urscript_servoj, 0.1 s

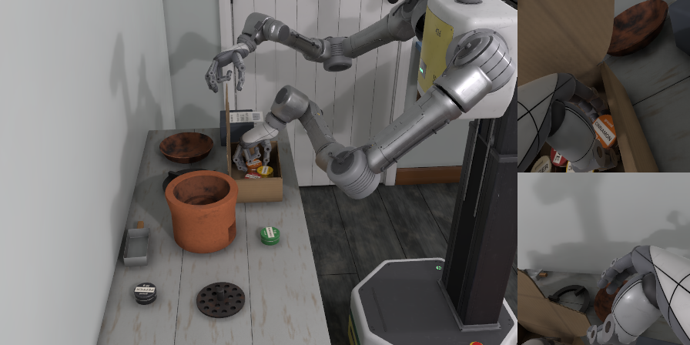R joints 33 44 -18 113 59 -65 60, 680 -197 220, 0 71 -71, 100 -1 -1, 55, tips 13 15 134, 26 87 135, 7 87 135, -11 43 71. L joints 47 14 -67 96 11 -94 86, 611 -62 21, 0 0 -100, -99 -14 0, 43, tips 14 -20 134, 26 -79 136, 7 -79 135, -11 -46 60. Torso joints 728. Base. Camera 656 1444 912, -3 -85 -52, -100 5 -2
servoj([0.5704, 0.7764, -0.3177, 1.9725, 1.0374, -1.1282, 1.0515]) # right
rq_move(119) # right
set_thumb([0.013, 0.015, 0.134]) # right
set_index([0.026, 0.087, 0.135]) # right
set_middle([0.007, 0.087, 0.135]) # right
set_ring([-0.011, 0.043, 0.071]) # right
servoj([0.8232, 0.2418, -1.1609, 1.6831, 0.1979, -1.6467, 1.4958]) # left
rq_move(150) # left
set_thumb([0.014, -0.020, 0.134]) # left
set_index([0.026, -0.079, 0.136]) # left
set_middle([0.007, -0.079, 0.135]) # left
set_ring([-0.011, -0.046, 0.060]) # left
set_torso([0.728])
set_base([0.000, 0.000, 0.0000])

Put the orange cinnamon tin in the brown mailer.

rq_move(101) # right
set_thumb([0.012, 0.011, 0.134]) # right
set_index([0.026, 0.090, 0.135]) # right
set_middle([0.007, 0.091, 0.135]) # right
set_ring([-0.011, 0.044, 0.071]) # right
rq_move(148) # left
set_index([0.026, -0.080, 0.135]) # left
set_middle([0.007, -0.080, 0.136]) # left
set_base([0.000, 0.000, 0.0004])
